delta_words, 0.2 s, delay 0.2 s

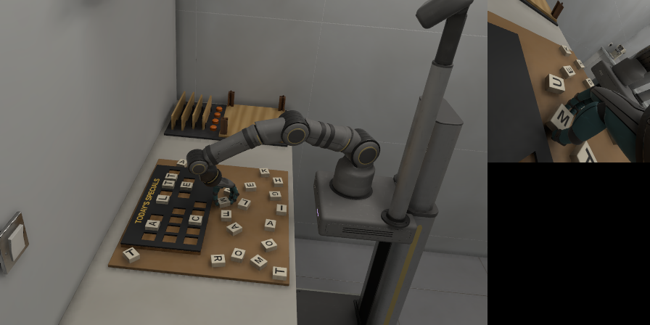R -9 909 1240, 0 100 0, 89 0 45, 37, tips 13 13 105, 18 63 106, 3 63 106. Base. Camera 939, 3 52 86, 100 -6 0

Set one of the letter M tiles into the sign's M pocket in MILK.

R left 6 up 35 near 8 ccw 6 close 18t503529491i499480495m501490497 B500500500
